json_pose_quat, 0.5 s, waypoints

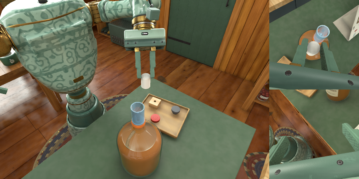R 363 -311 320, 26 71 -66, 92 -39 -4, 110. L 637 55 387, 51 -45 -74, -66 -75 0, 26. Base. Camera 895 -192 662, -57 45 -68, 66 75 -5
{"right": {"position": [0.363, -0.311, 0.320], "rotation": [0.246, -0.762, -0.496, -0.334], "gripper": 0.110}, "left": {"position": [0.637, 0.055, 0.387], "rotation": [0.127, 0.871, -0.331, 0.340], "gripper": 0.026}, "base": [0.000, 0.000, 0.000]}

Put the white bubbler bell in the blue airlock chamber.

{"left": {"position": [0.636, 0.022, 0.390], "rotation": [0.130, 0.868, -0.337, 0.340], "gripper": 0.016}}
